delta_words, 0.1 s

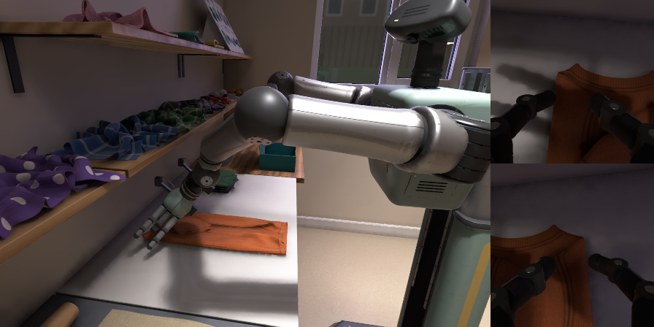R -219 449 900, -64 76 10, 18 2 98, 30, tips 0 -25 145, 23 103 129, 0 23 146, -23 102 130. L -251 457 766, -65 75 11, 16 0 99, 30, tips 0 25 145, 23 -101 131, 0 -23 146, -23 -101 131. Base. Camera 1268, 1 32 95, 100 -2 0

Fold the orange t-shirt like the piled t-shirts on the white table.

R left 13 down 4 near 2 tipaway 1 ccw 1 close 1t500500500i500500500m500500500r500501500 L left 10 down 3 away 6 tipaway 0t500500500i500497497m500500500r500498498 B500500500
